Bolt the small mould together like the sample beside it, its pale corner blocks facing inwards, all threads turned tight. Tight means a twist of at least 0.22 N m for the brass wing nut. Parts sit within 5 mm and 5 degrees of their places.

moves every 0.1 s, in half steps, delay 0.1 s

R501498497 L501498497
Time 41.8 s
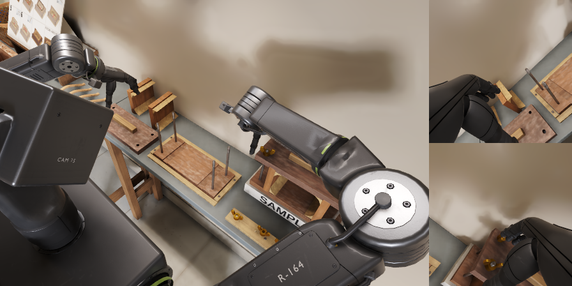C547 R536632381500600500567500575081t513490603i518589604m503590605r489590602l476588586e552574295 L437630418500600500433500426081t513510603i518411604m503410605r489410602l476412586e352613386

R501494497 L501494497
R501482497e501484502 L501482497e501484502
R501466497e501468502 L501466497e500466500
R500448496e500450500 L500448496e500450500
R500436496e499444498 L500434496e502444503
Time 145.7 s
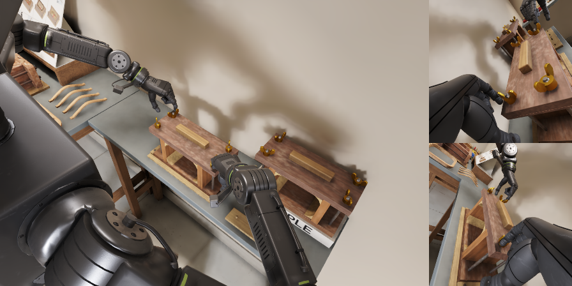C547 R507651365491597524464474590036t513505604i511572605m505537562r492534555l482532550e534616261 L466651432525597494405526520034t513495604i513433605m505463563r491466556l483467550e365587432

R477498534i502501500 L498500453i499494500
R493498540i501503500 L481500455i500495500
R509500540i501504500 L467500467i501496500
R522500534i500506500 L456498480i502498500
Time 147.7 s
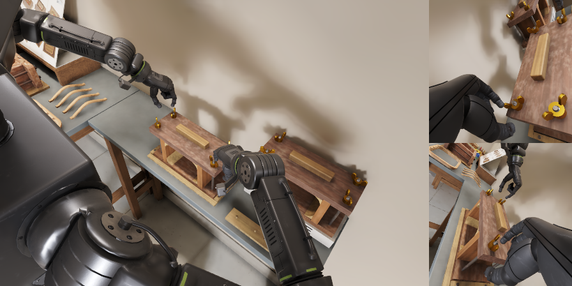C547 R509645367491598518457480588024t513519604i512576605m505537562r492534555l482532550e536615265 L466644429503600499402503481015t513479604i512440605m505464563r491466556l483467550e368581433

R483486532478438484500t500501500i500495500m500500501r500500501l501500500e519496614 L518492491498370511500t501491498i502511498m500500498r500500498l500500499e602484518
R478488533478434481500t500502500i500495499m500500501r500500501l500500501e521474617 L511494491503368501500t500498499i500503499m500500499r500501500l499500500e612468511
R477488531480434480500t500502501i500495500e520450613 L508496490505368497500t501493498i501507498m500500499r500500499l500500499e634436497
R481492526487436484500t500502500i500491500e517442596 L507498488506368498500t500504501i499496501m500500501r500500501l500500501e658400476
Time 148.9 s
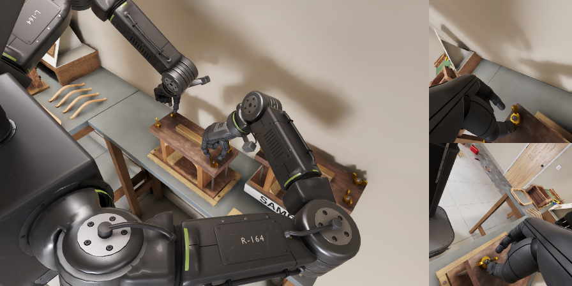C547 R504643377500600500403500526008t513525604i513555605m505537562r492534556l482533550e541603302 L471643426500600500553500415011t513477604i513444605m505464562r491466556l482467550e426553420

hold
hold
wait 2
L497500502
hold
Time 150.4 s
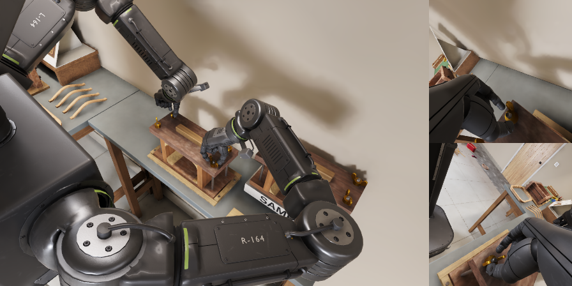C547 R504648376500600500405500530011t513523605i513556605m505537562r492534556l482533550e542602300 L471648426500600500551500414011t513477604i513444605m505464562r491466556l482467550e430552417

R497510499500530500500t500506499i501496499r500500499 L497510499500528500500t500496499i500504499r500500499l500500499
R496504498500538500500t500510497i501492498m500500497r500500498l500500498 L497504499500538500500t500499500i500501500r501500500
R497500499500546500500t500501500i500500501m499500500r500501500l500500501 L497500499500546500500t500497499i500503499r500500499
R496500498500548500500t501499500m500500501r500500501l500500501 L497500499500550500500t500492498i501507498m500500497r500500498l501500498
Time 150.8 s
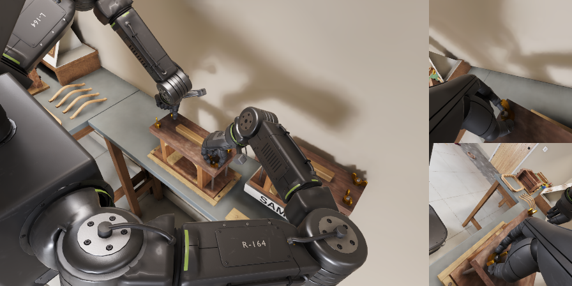C547 R504650376500600500412500547007t511526604i513554605m505537561r492534554l482533549e542602297 L471650426500600500535500406009t513476604i513446605m505464562r492466555l482467550e429553418

R497500499500548500500t502503500i500498500m500500501r500500501l500500501 L496500500500550500500t500491498i501509498e468504521
R494498499500548500500t503506499i501495498m500500498r500500498l500500498 L496500500500550500500t499490497i501510497m500500497r500500498l501500498
R494498499500550500500i500495498 L496498500500548500500m500500497r500500498l501500498e452522536
R494498499500550500500t503505499i500497499m500500497r500500497l501500498 L497498499500548500500t498491498i501508498r500500498
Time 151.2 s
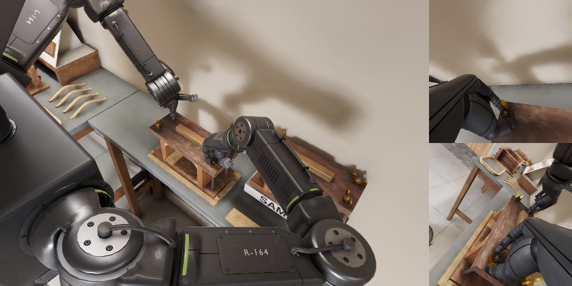C547 R504650377500600499428501570007t510525604i513554605m505537561r492534554l482533549e543601292 L471650426499600500506500400006t515474604i513448605m505463559r492466553l483467548e424552420

R497498499502550499500t504504500l501501499 L497500499499548498500t498493498i501507498m500500497r500500498l500500498e442530540
R497498499502550499500t504503500i500498500 L497500499499550498500r500500498l500500498e435534540
R497498499500550500500m500500501r500500501 L496500500499550498500t497495499i501506499m500500498r500500498e427546542
R496500500501550502500i500498500l500500501 L497500499500550500500t497496499i501505499m500499498r500499498l500499499e428552539
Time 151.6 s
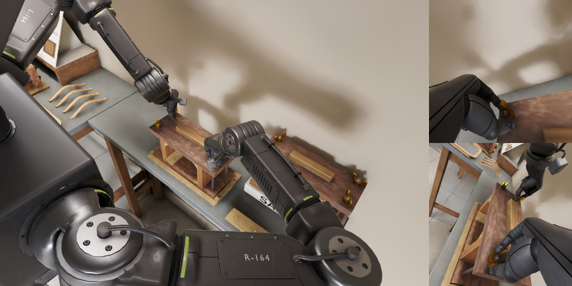C547 R504650377501600500452500588008t509525605i513554605m505537559r492534552l483533548e543601289 L471650426500600500477500403006t515474604i513447605m505463556r492466550l482467545e415556426

R497500499500548500500t504502500 L497500499500550500500t497497500i501504499m500499500e427552535
R497500499500548500500i499499500m500500501r500500501 L497500499500550500500t497498500i500503499m500500501r500499500l500499501e429552529
R497500499500550500500m500500501 L497500499499550498500t497499500i500502500m500501503r500500502e427552523
R497500499500550500500m500500501 L498500501499548498500m500501503l500500502e429552519
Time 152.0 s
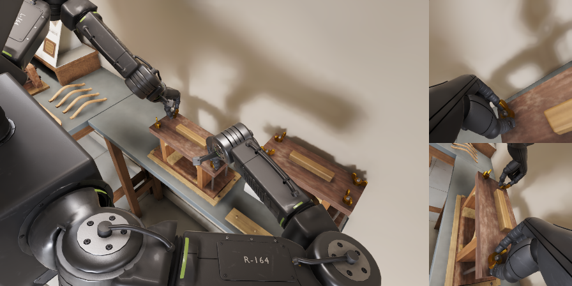C547 R504650377500600500479500598008t508525604i513554606m505537560r492534554l482533549e543602287 L471650426499600500450500413007t516474604i513446605m505463555r492465549l482466545e403564432

R497500499500550500500t506503500i500498499 L498500501500550500500m500500503r500500502l500501502e433550515
R498500501500548500500t506500500i500499499m500500501l500500501 L498500501502548499500t496500500i501502499r500500502l500501502e442548509
R499500498500540500500 L497500499502540499500i500502499m500500502r500500502e451538505
R499500498502530499500r500500501 L499500498499528498500m500500502l500500501
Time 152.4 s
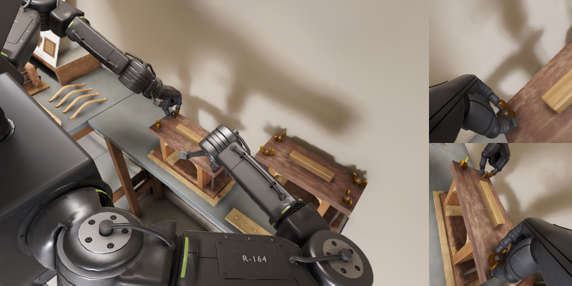C547 R503650377500600500504500600008t506525604i514554605m505537561r492534554l482533549e542604289 L471650427499600500430500429007t518475605i513446606m506463559r492466552l482467547e391572435

R499498498499522498500 L499500498499520498500i500501500r500500501l500500501
R499498498499518498500t507502500i499498500 L499500498500518500500r500500501
R499498498499518498500t507504500i499496499m500500499r500500499l500500499 L499500498500518500500m500500501e484510501
R499500498500518500500m500500498r500500498l500500498 L499500498500518500500l501500501
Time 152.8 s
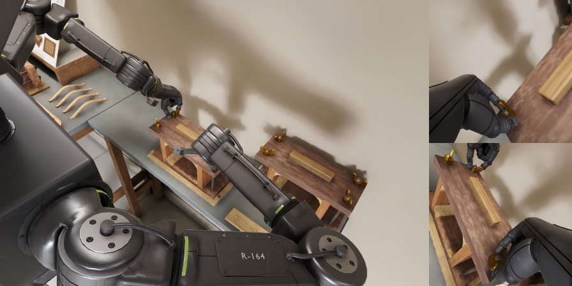C547 R503650377500600500520500598008t505524604i514554605m505537561r492534555l482533549e542606291 L471650427500600500420500441008t519474605i512445606m506463560r492466554l482467548e386575435

R499500498500518500500t508503500i499497499e499496513 L499500498500516500500r500500501e484516498
R499500498500518500500t508502500i499498499 L499500498500518500500
R501500497499518498500e502486518 L499500498500518500500
R501500497499518498500t508501501l500500501 L501500497500518500500
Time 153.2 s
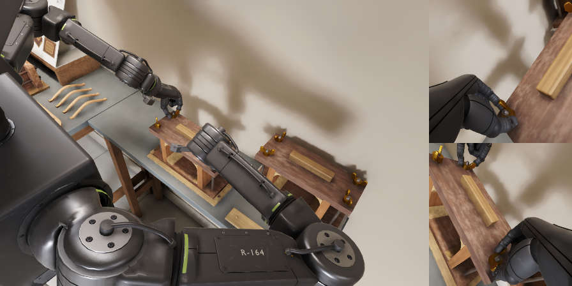C547 R503650377500600500529500596007t505525603i514554605m505537560r492534553l482533548e542606293 L471650427500600500414500449007t520474604i512445606m506464561r492466555l483467549e384577435

R501498497500518500500t508504500i499496499e500486519 L501500497500518500500t493501500
R501500497500518500500t508507499i499493498m500500499r500501499l500500499 L501500497500518500500
R501500497500518500500t509506499m500500498r500500498e502484518 L501500497500518500500
R501500497499518498500i499494499m500500497r500500498l501500498 L501500497500518500500
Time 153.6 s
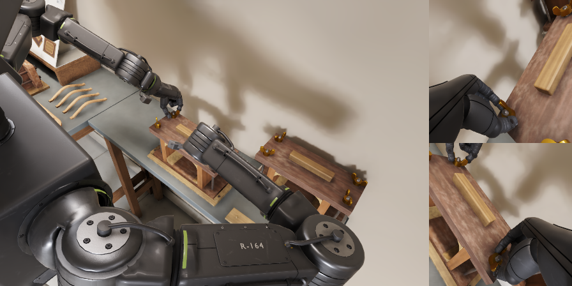C547 R503650377500600500537500593007t504526603i514554605m505537559r492534553l482533548e542604295 L471650427500600500410500456008t520474604i512445606m506464561r492466555l483467549e383577435

R501498497499520498500t509505500r500501498l501501498e501484521 L501500497500518500500e493504500
R501500497499520498500e501486521 L501500497500518500500
R501500497500518500500t509504501i499496499e501478523 L501500497500518500500e491510501
R501498497500496500500t510504501i499497499e501504497 L501498497500498500500e504498502
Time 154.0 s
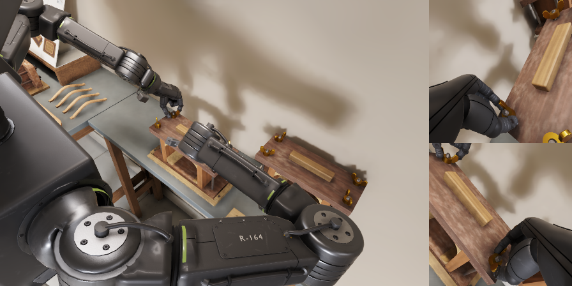C547 R503650377500600500547500588007t503525603i514553605m505537556r492535550l482534546e542602298 L471650427500600500406500466008t521475604i512445606m506464561r492466555l483467549e381577435

Rt510504500m500500501r500500501l500499501e499510491 L500498496500492500500
hold
hold
hold
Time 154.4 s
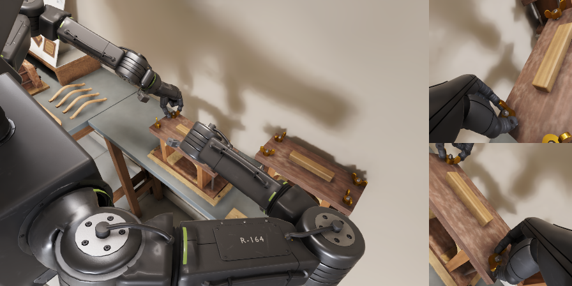C547 R503650377500600500544500590007t504525603i514553605m505537557r492535551l482533546e542602297 L471650427500600500407500463008t520475605i512445606m506464561r492466555l483467549e381577435

Rt509503500i499498499 L501500497500518500500
Rt509502501m500500501r500499501 L502502496500534500500e493506500
Ri499499500m500500502l500500501 L502500496500546500500e490510499
Rt509502501r499500502 L502500496502550499500e493512500
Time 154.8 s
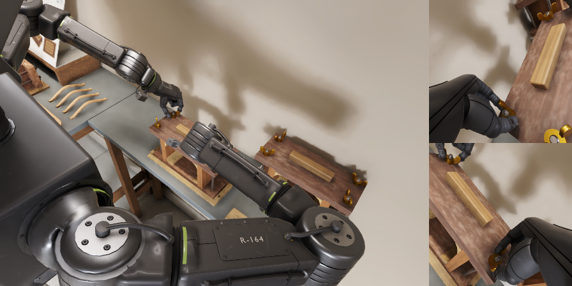C547 R503650377500600500544500590007t504525604i514553605m505536558r492534552l482533547e542602297 L471650427500600500404500473008t520475604i512445606m506464561r492466555l483467549e381577435

Rm500500502l500500501 L502500496502552499500
Rt509501501r500500501l500500501 L501500494500550500500
R501498497500500500500i499500499 L501498497500500500500t491499500i500503500
Rm500500501r500500501
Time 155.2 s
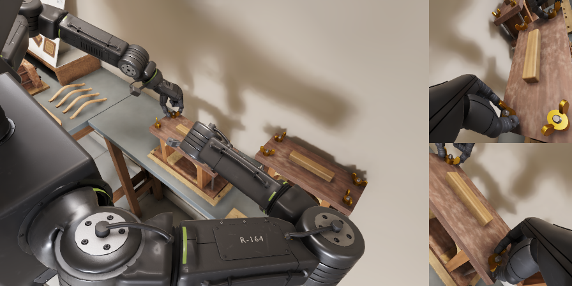C547 R503650377500600500544500590008t504524604i514553605m505536560r492534553l482533548e542602297 L471650427500600500400500500009t522475604i512444606m506464561r492466555l483467549e380577435

Rl501500501
hold
hold
R501498497502498499500t508501500i499499500 L498500497500498500500t494499500i501502499
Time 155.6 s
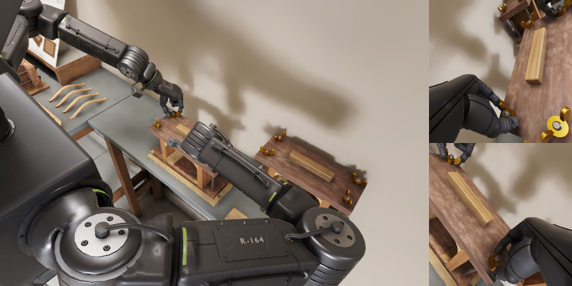C547 R503650377499600500543500590008t505524604i514554605m505536561r492534554l482533549e542602297 L471650427500600500401500490009t520476605i512444606m506464561r492466555l483467549e380577435

R501500497502478499500i499500500e506478487 L498502497500478500500t493500500m500500501
R502500496502456499500t508499500i499502500m500500501r500499501e510462472 L497502495500456500500i500501499
R501498494502432499500t507493501i498508501l500500501 L497500495500432500500t493506500i500495500r500501501l500500501
R501494494500418500500t505486501i498515501m500500501r500500501 L498494497502418499500t495513500i500489500
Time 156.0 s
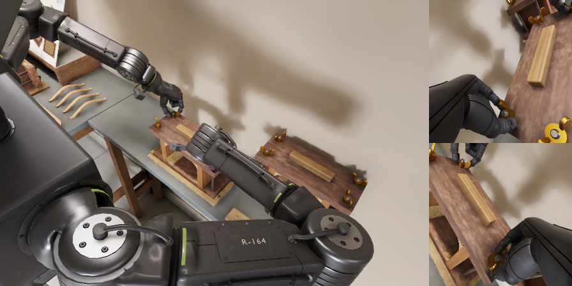C547 R504650377500600500528500596009t508524604i514554605m505536561r492534555l482533549e543599295 L471650427499600500403499475009t517475605i512444605m506464562r492466555l483467549e380578435

R500486496500414500500t504480500i498521500m500500501 L499484498502412499500t496521499i500482499
R501476497502418499500t502486500i500514499 L501474497502416499500t498515499i500487499
R499474498503438501500t500494499i500505499 L501466497502428499500t499508500i500493500e545490504
R500474500503458501500t500499500 L498462494502444499500t500501500e543474501
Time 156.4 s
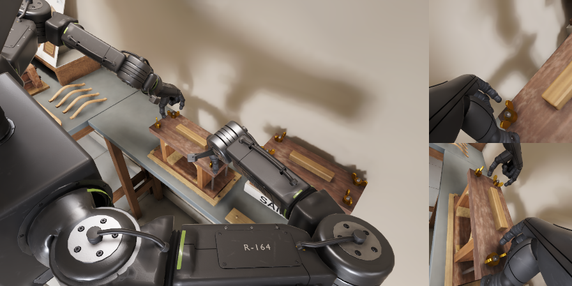C547 R504648376501600500480500598037t513505605i512574605m505536562r492534555l482533550e544593289 L471648427500600500427500431036t512494604i512427605m506464562r492467556l482467550e385581436

R499474498501470502500e501476502 L493462493500472500500e522462498
R500472500500470500500 L486466490498502504500e495464496
R506470506494476499500 L481474486494542506500i500501500e456480495
R516470514491484497500 L478484484494572509500e436496493
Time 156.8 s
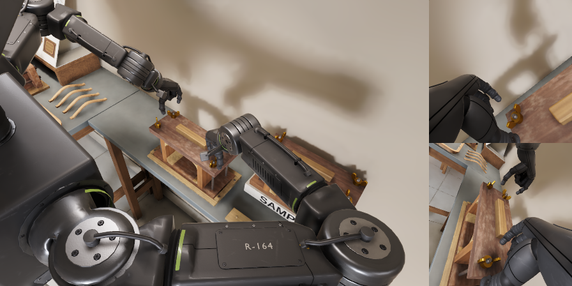C547 R504643377500600500460500592037t513505605i512574605m505536562r492534555l482533550e545588289 L470642426499600499438499422037t512494604i512426605m506464562r492467556l482467550e388576436

R527480520493498497500 L476490482494592509500e432502491
R535492525503510501500 L475494480495600508500e437502491
R535506520519514507500 L473498477498600501500e440502489
R532512513532510513500 L468502473501594490500
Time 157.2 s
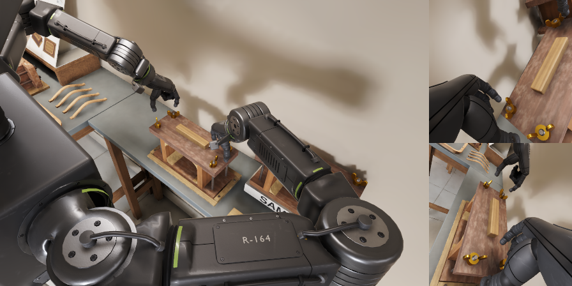C547 R509641380501600498459502591037t513505605i512574605m505536562r492534555l482533550e545586291 L466641423493600498407492464036t512494604i512427605m506464562r492467556l482467550e378576434

R526516507538506514500 L458510468501582468500
R519514504535504513500 L451518465499568451500
R512512504525504510500 L454520470495550448500
R508508502519502507500 L465516480495534458500
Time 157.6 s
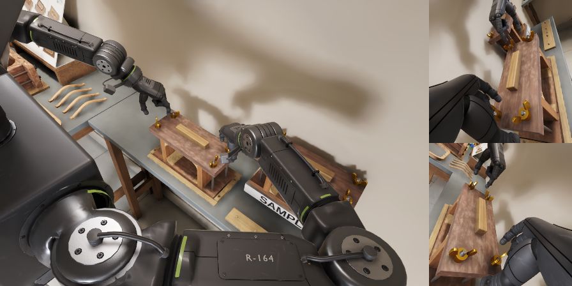C547 R513643383493598518463480591037t513505605i512574605m505536562r492534555l482533550e544591284 L460643417510599499401510510036t512494604i512427605m506464562r492467556l482467550e363580431

R506504501 L481510489495520474500
L492504495499508487500
L498502497
hold
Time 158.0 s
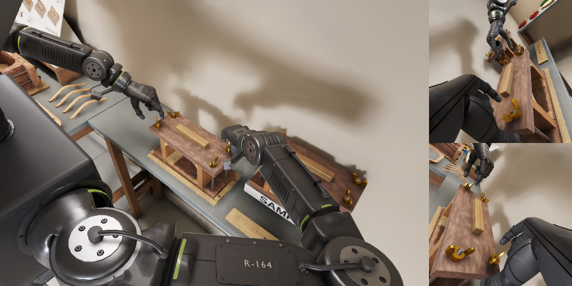C547 R514644383491597524464474590037t513505605i512574605m505536562r492534555l482533550e544594281 L457644416525597495406526521036t512494604i512427605m506464562r492467556l482467550e354585426

hold
hold
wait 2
R496500498
hold
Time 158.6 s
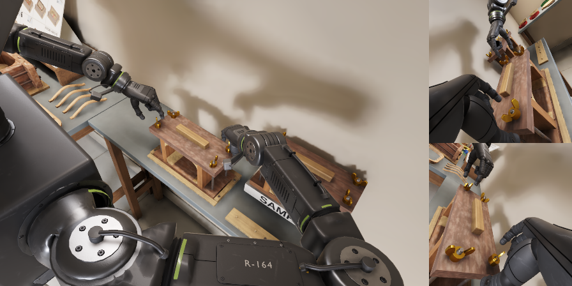C547 R514644383491597524464474590037t513505605i512574605m505536562r492534555l482533550e544594281 L457644415525597495406526521036t512494604i512427605m506464562r492467556l482467550e354585426

hold
R499498498
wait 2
R498512501501500502500 L501510497
R499524503 L501520494
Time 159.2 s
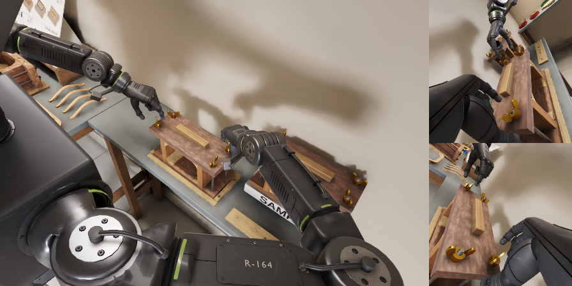C547 R514644383491597524464474590037t513505605i512574605m505536562r492534555l482533550e544594282 L457644415525597495406526521036t512494604i512427605m506464562r492467556l482467550e354585426

R499532503 L501530494
R501530502 L501530494
R507522510 L496522483
R515514519 L490512470
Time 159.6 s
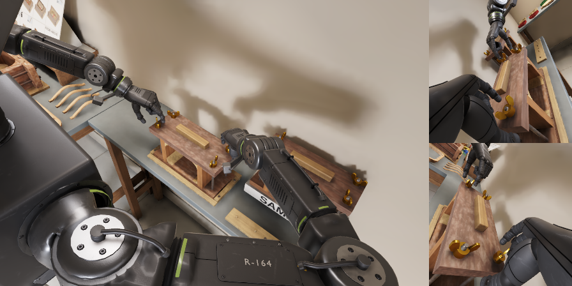C547 R514648384490596524465474590037t513505605i512574605m505536562r492534555l482533550e544596283 L457648415525597495406526521036t512494604i512427605m506464562r492467556l482467550e355586427

R527504520 L478504466500500500500
R537500509e500500507 L465500472
R541498493e500496493 L458500487
R538498478 L456498502i501501500
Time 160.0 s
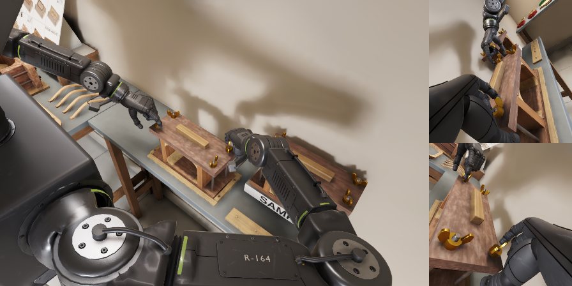C547 R518650387490596524464474590037t513505605i513574605m505536562r492534555l482533550e544597285 L454650411525597495406526521037t512494604i512426605m506464562r492467556l482467550e353587426

R528500465i500499500 L463498519i501502500
R515500457 L473498532i501504500
R498500456i500497501 L490500540
R481500460i500496501 L507500543i500505500
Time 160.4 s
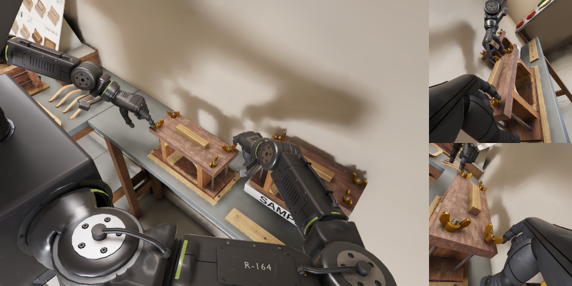C547 R523650384490596525464473590038t513505605i513576605m505536562r492534555l482533550e544597280 L448650412525597495406526521038t512494604i513424605m506464562r492467556l482467550e346588421

R466500470i500495501 L524500537i499505500
R458500482 L535500528
R455500500i501495500 L541500509
R458500515 L542500492i498498500
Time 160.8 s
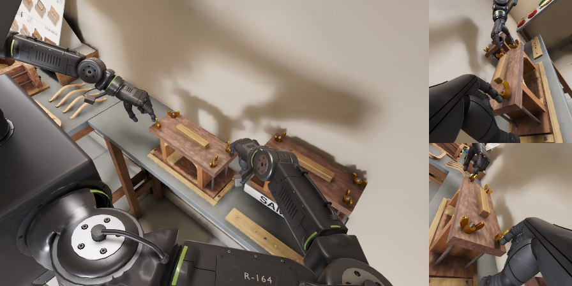C547 R519650377490596525465474590037t513505605i512573606m505536562r492534555l482533550e543596275 L451650419525597494406526521035t512494604i514431605m506464562r492467556l482467550e349587424

R466500529 L536498474
R479498537i501502500 L526500462i499495500
R497498540i501504500 L508500454
R512498537i501505500 L491500453i500495500
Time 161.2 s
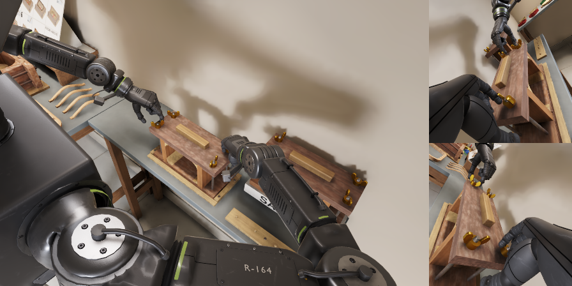C547 R514651380490596524465474590034t513505605i512568606m505536562r492534555l482533550e544597280 L456650418525597495406526521034t512494604i512431605m506464562r492467556l482467550e356586427

R528498529i501507500 L474498460i501496500
R535498518i500507500 L463498472
R542500502i499507499e500500500 L456498488i502499501
R541500486e500498488 L456500505i502501501
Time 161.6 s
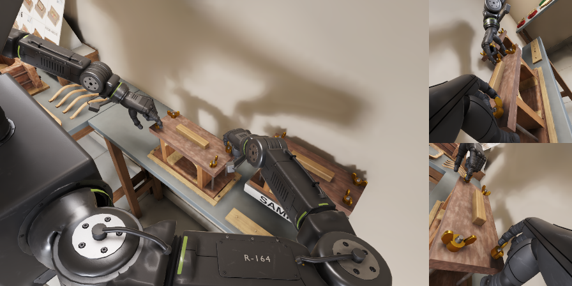C547 R517651387490596524464474590036t513505605i515572606m505536562r492534555l482533550e544597285 L454650411525597495406526520038t512494604i511424605m506464562r492467556l482467550e353587426

R534500471i498502499 L462500522i502503501
R523500462i498499500 L475500535i501505500
R505500456i498497500 L493500540i500507500
R491500456i498495501 L508500542i499507500
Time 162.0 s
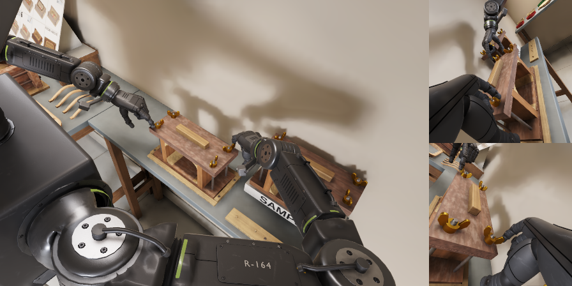C547 R523651384490596525464474590040t513505605i513579604m505536562r492534555l482533550e544597281 L448651413525597495406526521039t512494604i514422605m506464562r492467556l482467550e346588421

R474500464i499494501 L524500534i499506500
R462500474i500493501 L537498524
R457500489i502493501 L545498507i498501500
R456500505i502494501 L544498491i498498500
